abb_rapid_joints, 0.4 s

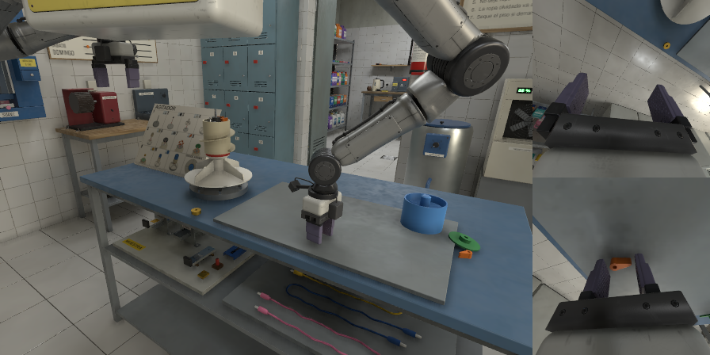R joints 50 47 -123 110 28 -52 31, 232 -251 31, 0 0 -100, 90 -44 0, 41. L joints 1 64 -4 144 72 -109 52, 289 344 375, 0 0 -100, 0 -100 0, 94. Torso joints 508. Base. Camera -438 -314 404, 90 27 -33, 29 -96 1
T_ROB_R: MoveAbsJ [49.9,47.2,-123.4,110.0,28.4,-51.8,31.1], vmax, fine, tool0;
T_ROB_R: g_MoveTo 41.0;
T_ROB_L: MoveAbsJ [0.9,64.2,-3.9,143.8,72.0,-108.9,51.9], vmax, fine, tool0;
T_ROB_L: g_MoveTo 94.0;
Set_torso [508.3];
Set_base [0.0,0.0,0.0];

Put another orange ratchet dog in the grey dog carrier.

T_ROB_R: MoveAbsJ [50.0,47.2,-123.5,110.0,28.4,-51.7,30.8], vmax, fine, tool0;
T_ROB_R: g_MoveTo 28.0;
Set_base [0.0,0.1,0.0];
